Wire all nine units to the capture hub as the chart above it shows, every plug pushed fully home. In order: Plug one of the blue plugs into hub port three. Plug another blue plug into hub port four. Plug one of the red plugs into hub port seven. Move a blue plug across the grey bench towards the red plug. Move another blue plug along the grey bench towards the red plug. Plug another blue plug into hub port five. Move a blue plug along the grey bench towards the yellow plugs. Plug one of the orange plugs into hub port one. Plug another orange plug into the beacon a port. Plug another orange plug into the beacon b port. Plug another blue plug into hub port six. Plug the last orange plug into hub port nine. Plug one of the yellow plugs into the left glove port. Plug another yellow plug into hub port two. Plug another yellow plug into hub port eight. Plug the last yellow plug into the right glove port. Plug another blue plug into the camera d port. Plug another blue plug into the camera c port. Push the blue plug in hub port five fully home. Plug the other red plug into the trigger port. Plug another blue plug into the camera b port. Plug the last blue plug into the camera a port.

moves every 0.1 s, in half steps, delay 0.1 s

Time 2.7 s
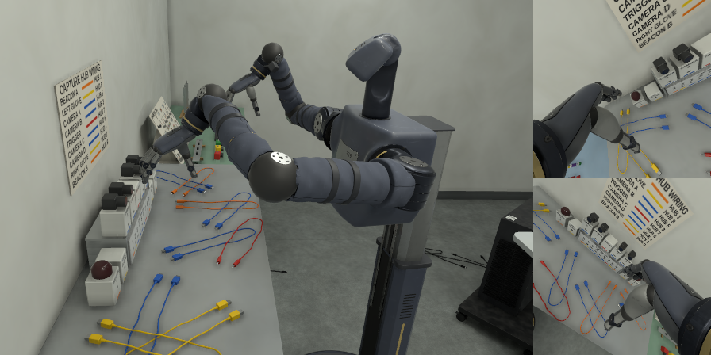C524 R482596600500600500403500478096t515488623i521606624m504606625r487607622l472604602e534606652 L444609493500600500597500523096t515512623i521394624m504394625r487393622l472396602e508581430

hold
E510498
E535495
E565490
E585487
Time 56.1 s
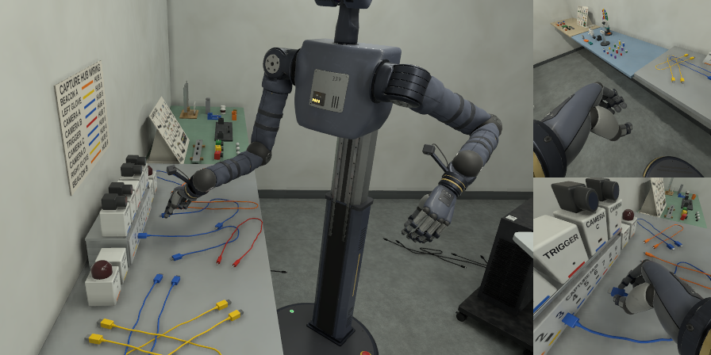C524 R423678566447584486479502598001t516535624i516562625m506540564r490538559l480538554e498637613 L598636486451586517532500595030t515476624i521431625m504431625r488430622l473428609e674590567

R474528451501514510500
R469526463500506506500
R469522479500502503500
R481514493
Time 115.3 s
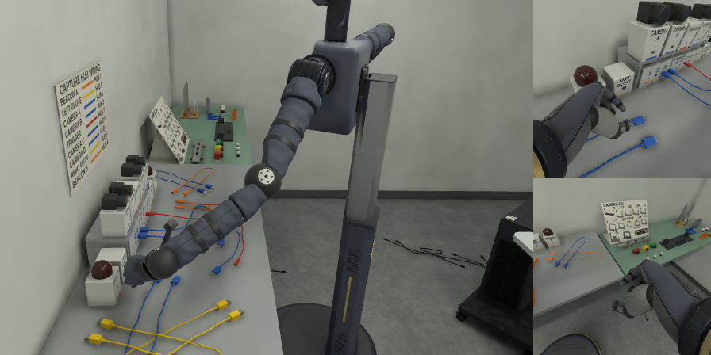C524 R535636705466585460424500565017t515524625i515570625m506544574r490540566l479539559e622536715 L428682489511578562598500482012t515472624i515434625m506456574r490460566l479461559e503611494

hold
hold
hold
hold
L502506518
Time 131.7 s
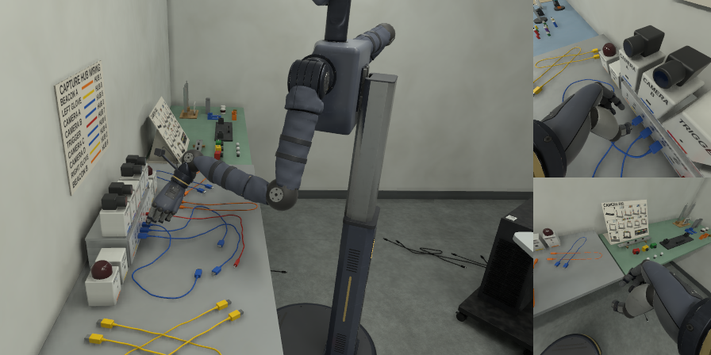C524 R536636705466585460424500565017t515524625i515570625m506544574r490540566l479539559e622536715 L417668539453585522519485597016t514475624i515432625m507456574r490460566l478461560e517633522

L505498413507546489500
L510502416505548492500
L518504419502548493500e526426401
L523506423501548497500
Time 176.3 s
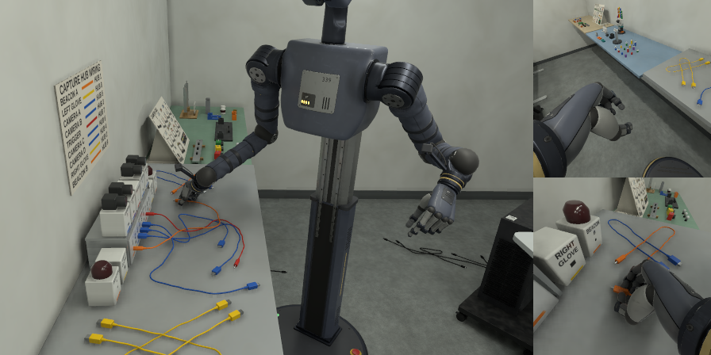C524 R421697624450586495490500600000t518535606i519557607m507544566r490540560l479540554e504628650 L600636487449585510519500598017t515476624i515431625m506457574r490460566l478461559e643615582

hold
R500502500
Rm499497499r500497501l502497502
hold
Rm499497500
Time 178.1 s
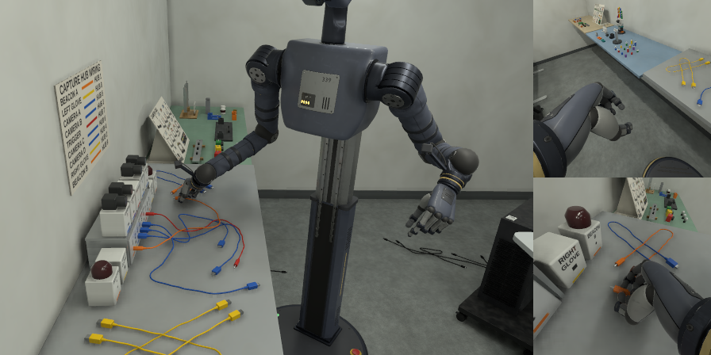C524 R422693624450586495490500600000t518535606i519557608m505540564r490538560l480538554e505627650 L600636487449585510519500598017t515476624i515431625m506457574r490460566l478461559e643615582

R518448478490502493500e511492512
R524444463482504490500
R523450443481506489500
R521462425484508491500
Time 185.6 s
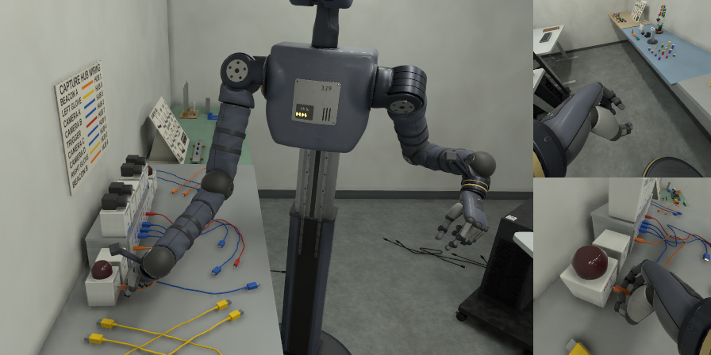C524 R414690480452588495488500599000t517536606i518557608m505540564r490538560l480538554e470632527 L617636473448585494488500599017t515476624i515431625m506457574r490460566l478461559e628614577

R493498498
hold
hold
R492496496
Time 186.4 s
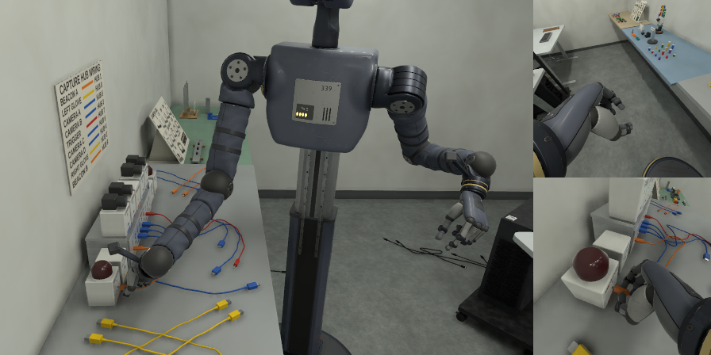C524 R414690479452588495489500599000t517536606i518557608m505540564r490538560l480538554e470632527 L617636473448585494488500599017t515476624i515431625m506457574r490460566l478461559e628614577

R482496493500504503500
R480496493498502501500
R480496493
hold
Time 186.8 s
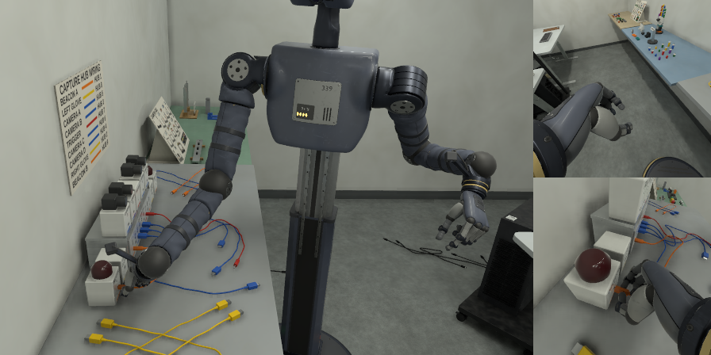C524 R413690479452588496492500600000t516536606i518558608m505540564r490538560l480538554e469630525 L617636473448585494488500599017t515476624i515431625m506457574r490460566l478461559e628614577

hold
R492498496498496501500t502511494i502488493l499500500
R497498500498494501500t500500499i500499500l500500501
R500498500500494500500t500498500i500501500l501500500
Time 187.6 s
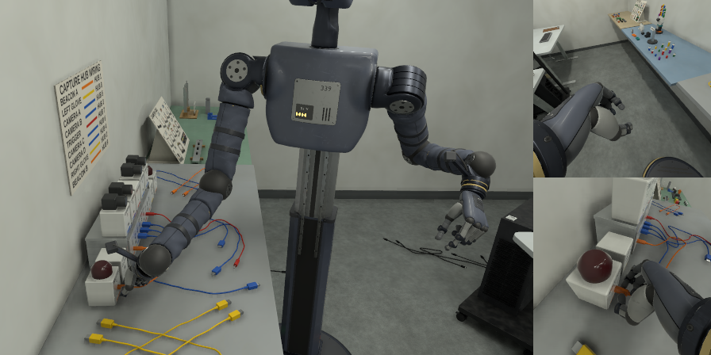C524 R412689479452588494488500599003t516533606i518560608m505540564r490538559l479538554e469632527 L617636473448585494488500599017t515476624i515431625m506457574r490460566l478461559e628614577

R525460504t501497500m501501506r500501505l500501504
R538454504i500501500m501501505
R545456504m500502505r500501502
R532474503m500502504r500501501l500500501
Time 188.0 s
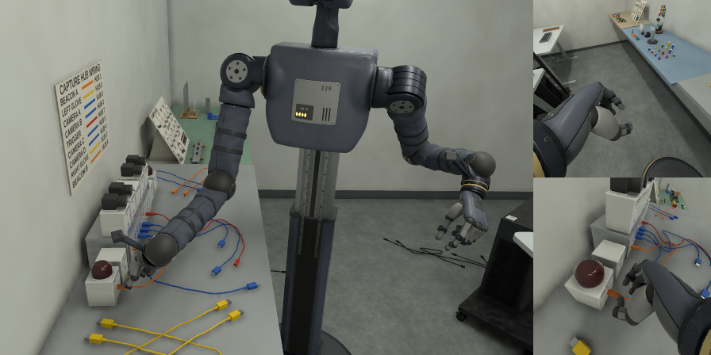C524 R418680480452588494488500599011t517528606i517567607m506541570r490539564l479538558e472633530 L617636473448585494488500599017t515476624i515431625m506457574r490460566l478461559e628614577

Rr500501501l500500501
R500500500
Rr500501501
B500500499
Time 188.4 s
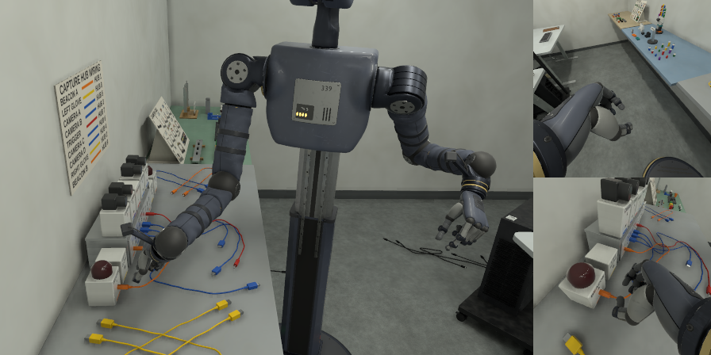C524 R422677480452588494488500599012t517528606i517566607m506543574r490540565l479539559e475634531 L617636473448585494488500599017t515476624i515431625m506457574r490460566l478461559e628614577

B495500493
B486500481
B477501466
R500498510 L499496508 B469501452
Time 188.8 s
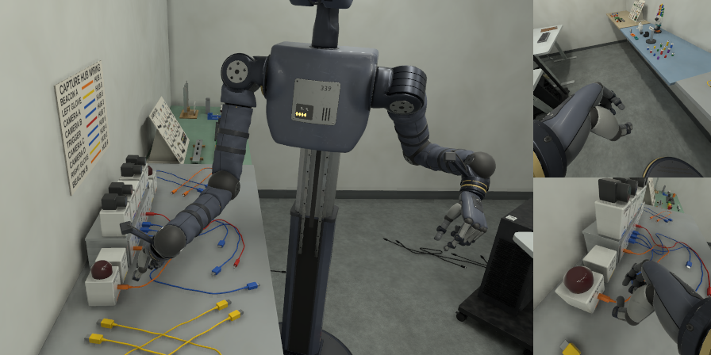C524 R421677484452588496490500600012t517528606i517566607m506543574r490540566l479539559e475634536 L615636473448585495490499600017t515476624i515431625m506457574r490460566l478461559e629614578

R498498510 L498496507 B462502442
B456503434
R500498503 B452503429
R501498501500502500500 B450504428
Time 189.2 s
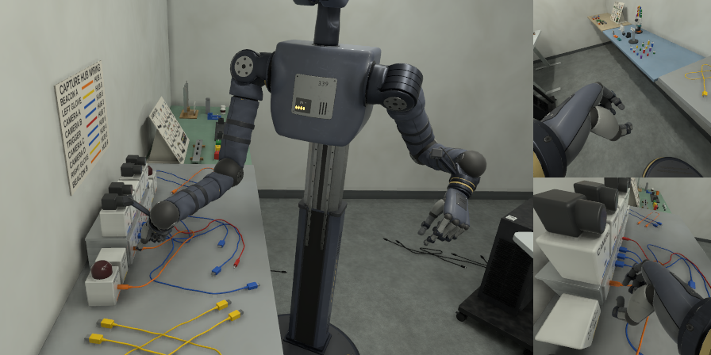C524 R415677523452588504508500600012t517528606i517566607m506543574r490540566l479539559e477634563 L604636478448585504507500600017t515476624i515431625m506457574r490460566l478461559e636614578

B450504427
B452504431
B456503437
R502500497 B461503445
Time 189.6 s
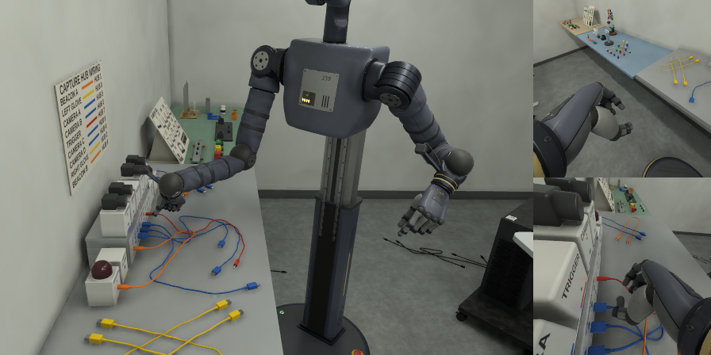C524 R417677574454588514530500595012t517528606i517566607m506543574r490540566l479539559e486634598 L593636488450585515529500596017t515476624i515431625m506457574r490460566l478461559e646614578

B468502455
B477501468
R498502495 B486501481
L498502495
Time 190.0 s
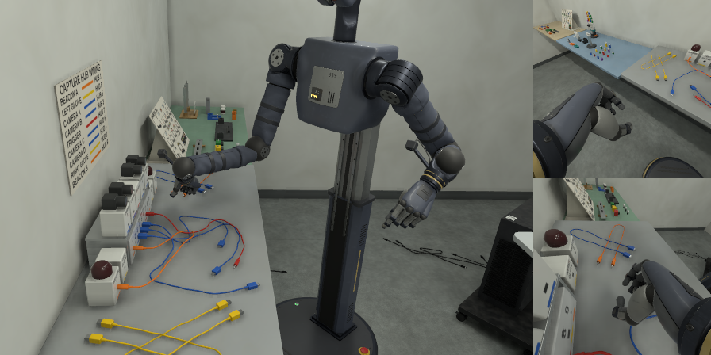C524 R426677605457588521544500590012t517528606i517566607m506543574r490540566l479539559e497634620 L587636495453585522543500590017t515476624i515431625m506457574r490460566l478461559e652614576

R496502492502498501500 L500502496
hold
R500500500500500500500
hold
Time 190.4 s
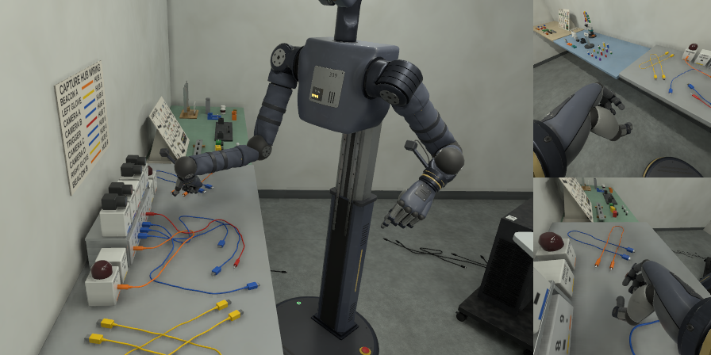C524 R426677606456587521544500590012t517528606i517566607m506543574r490540566l479539559e498634621 L586636495453585523544500590017t515476624i515431625m506457574r490460566l478461559e652614576

hold
hold
hold
hold
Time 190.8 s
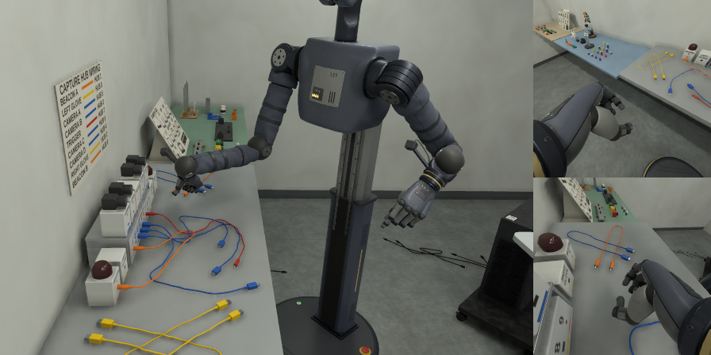C524 R426677607456587521544500590012t517528606i517566607m506543574r490540566l479539559e499634622 L586636496453585523544500590017t515476624i515431625m506457574r490460566l478461559e652614576

hold
R504486508493490495500t500499500i500501500
R503472514487478489500
R495474524485468484500
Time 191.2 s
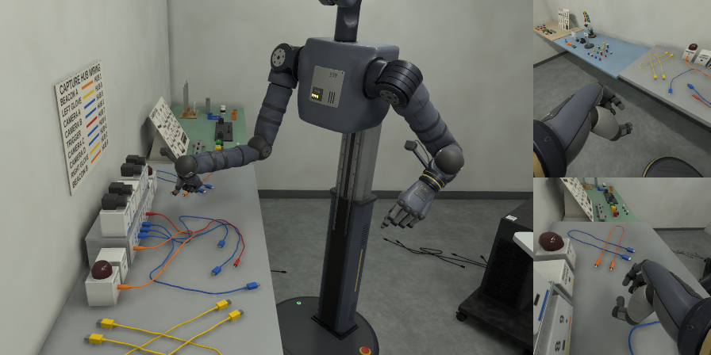C524 R427676607457589518541501591012t517527606i517567607m506543574r490540566l479539559e499634623 L586636495453585523544500590017t515476624i515431625m506457574r490460566l478461559e652614576

R486482531484462481500
R479486535484460479500
R475490538486458480500
R475492540488456481500
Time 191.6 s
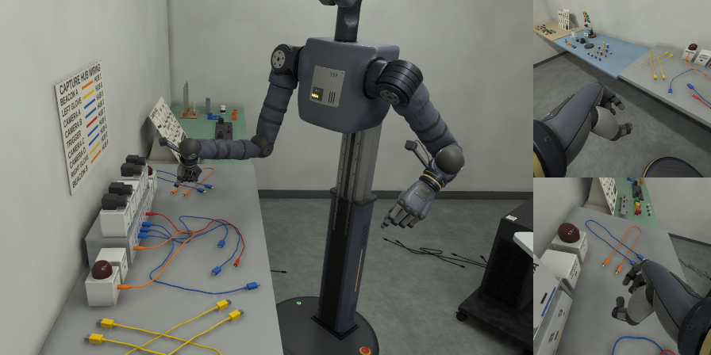C524 R425671613468595497516509598014t517527606i517567608m506543574r490540566l479539559e500636635 L586636495453585523544500590017t515476624i515431625m506457574r490460566l478461559e652614576

R477492540490454481500
R477494545494454483500
R476496547495454485500
R476500547495452490500
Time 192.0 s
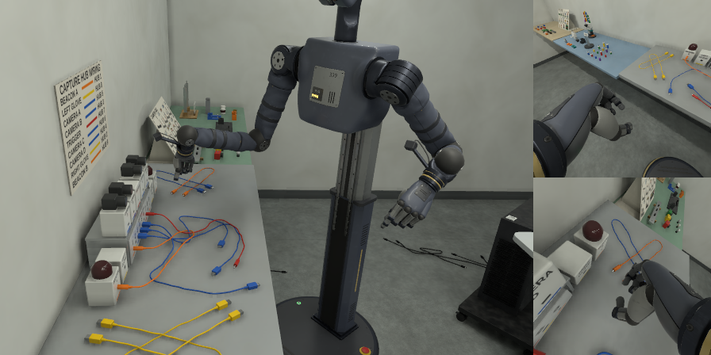C524 R420670621486597482483516597014t517527606i517567608m506543574r490540566l479539559e497635649 L586636495453585523544500590017t515476624i515431625m506457574r490460566l478461559e652614576

R478502549498450493500
R479504552499450497500
R482508553499452504500
R488514555496454511500e529474583
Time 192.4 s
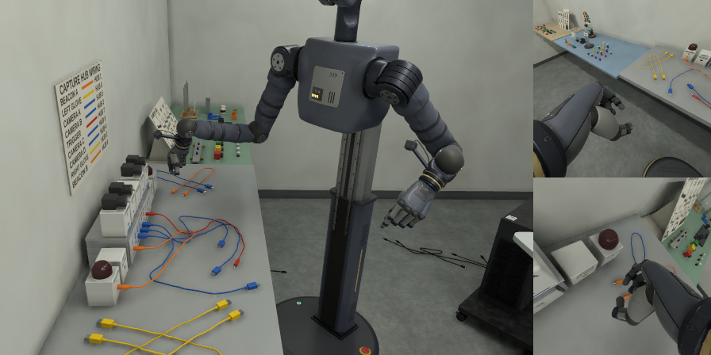C524 R415671632500597477449520584014t517527606i517567608m506543574r490540566l479539559e496631664 L586636495453585523544500590017t515476624i515431625m506457574r490460566l478461559e652614576

R492516557492454516500
R497518554489458524500
R500522551485462529500
R506528547479466528500
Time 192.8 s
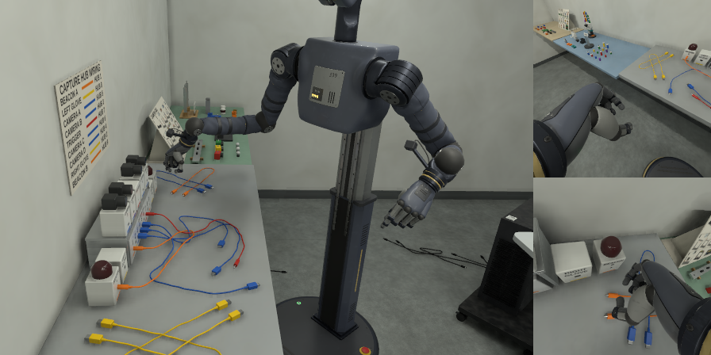C524 R413674644498596472421516560014t517527606i517567608m506543574r490540566l479539559e505625682 L586636496453585523544500590017t515476624i515431625m506457574r490460566l478461559e652614576

R508530541476470530500
R511530534474476529500
R511530528476480525500
R509538516483488517500
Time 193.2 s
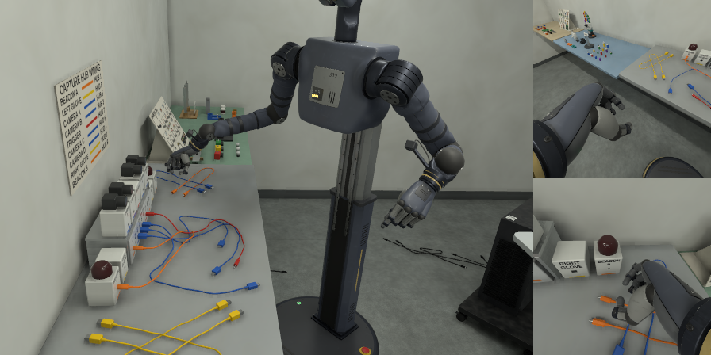C524 R414680652487588455407505537014t517527606i517567608m506543574r490540566l479539559e516618694 L586636495453585523544500590017t515476624i515431625m506457574r490460566l478461559e652614576

R507542505490494509500
R504528500
hold
R503502499
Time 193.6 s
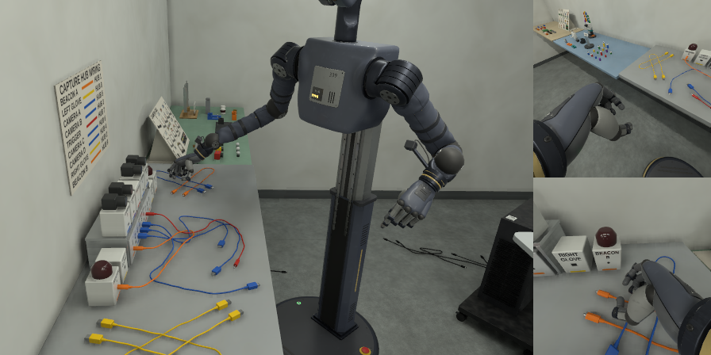C524 R415687654483583446405500531014t517527606i517567608m506543574r490540566l479539559e515614697 L586636496453585523544500590017t515476624i515431625m506457574r490460566l478461559e652614576

hold
hold
hold
R494504487
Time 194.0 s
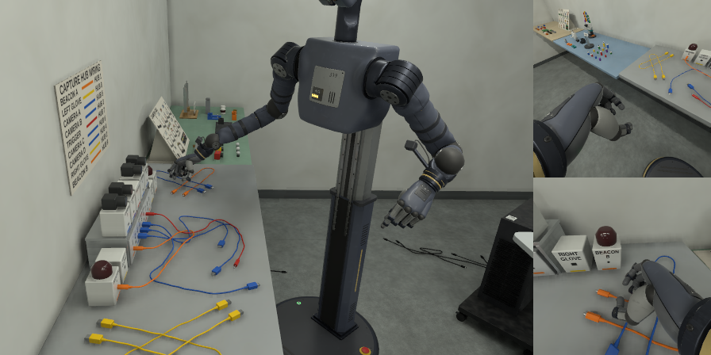C524 R415687654483583446405500531014t517527606i517567608m506543574r490540566l479539559e515614697 L586636495453585523544500590017t515476624i515431625m506457574r490460566l478461559e652614576

R491508473
R491512467
R491516467500502500500
R491518471
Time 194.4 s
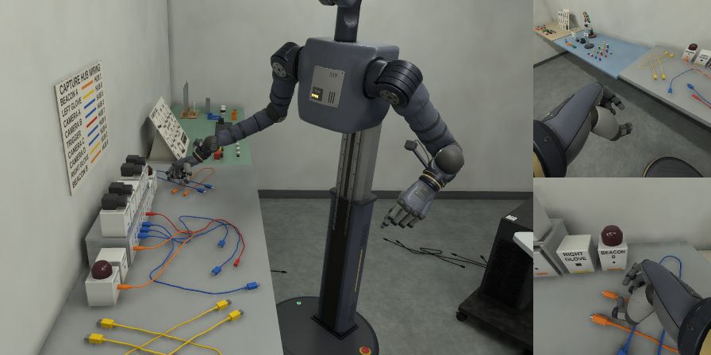C524 R414689649483583446405500531014t517527606i517567608m506543574r490540566l479539559e515618693 L586636495453585523544500590017t515476624i515431625m506457574r490460566l478461559e652614576

R493522478
R496522488
R498520493
R501516498
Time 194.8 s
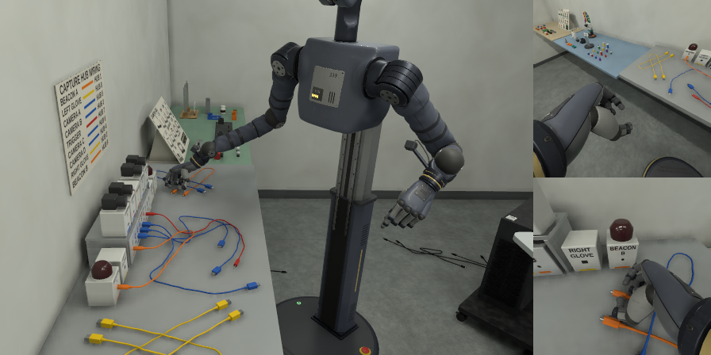C524 R412693644482583447405500532014t517527606i517567608m506543574r490540566l479539559e513623687 L586636495453585523544500590017t515476624i515431625m506457574r490460566l478461559e652614576

R500514500
R500510500
R500506500
R500504500
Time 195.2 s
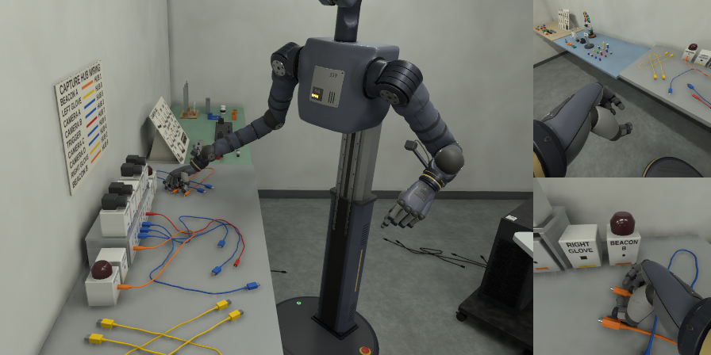C524 R412696644482583447405500532014t517527606i517567608m506543574r490540566l479539559e512623686 L586636495453585523544500590017t515476624i515431625m506457574r490460566l478461559e652614576

Rr499500501
hold
Rl500501501
hold
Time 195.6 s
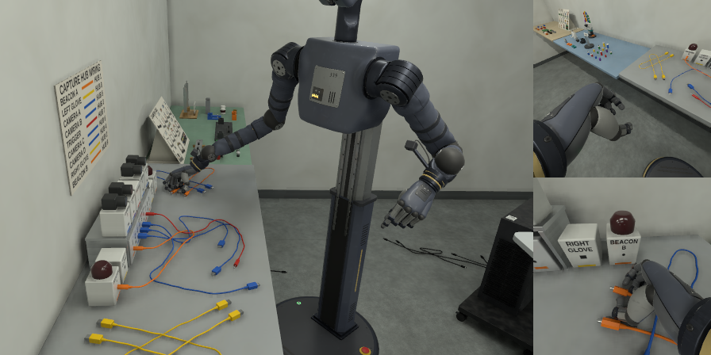C524 R412697644482583447405500532014t517527606i517567608m506543574r490540566l479539559e512624686 L586636495453585523544500590017t515476624i515431625m506457574r490460566l478461559e652614576

Rt500504500i500496500
R500502500t500505500i500495500
R500504500
Ri500495500
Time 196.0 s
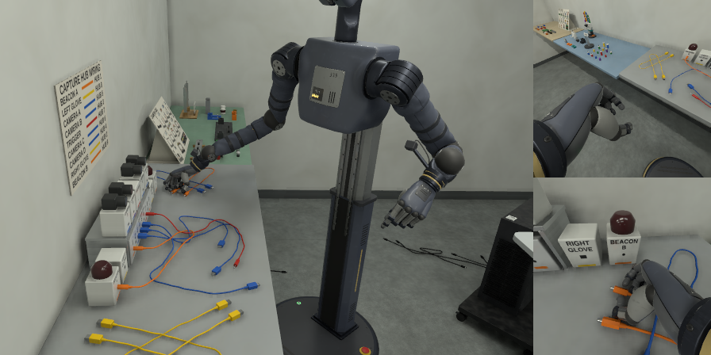C524 R412697644482583447405500532009t517529606i518565608m506543574r490540566l479539560e513624685 L586636495453585523544500590017t515476624i515431625m506457574r490460566l478461559e652614576

Ri500495500
Rt500501500i501495500
Rt500503500i501495500
Rt500502500i501495500
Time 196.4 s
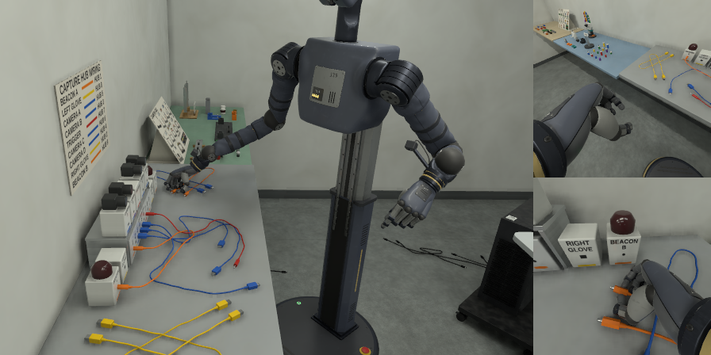C524 R412697644482583447405500532004t517532606i518559608m506543574r490540566l479539560e513624685 L586636495453585523544500590017t515476624i515431625m506457574r490460566l478461559e652614576

Rt501504498i501495497r501500499l500500499
Rt501514493i502487492m500500497r500500497l500500498
Rt503522487i504480485l501500497
Rt503523486i503479485m500500497r500500497
